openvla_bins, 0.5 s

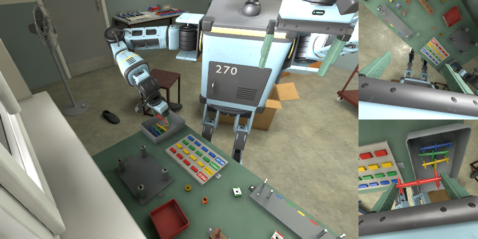R -83 -8 949, 20 62 76, -71 -44 55, 91. L 245 -117 412, -1 76 64, -96 -19 22, 110. Base. Camera 1509, 1 -77 -64

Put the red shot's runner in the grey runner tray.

140 108 191 159 152 114 174 128 128 128 128 128 128 255 128 128 128
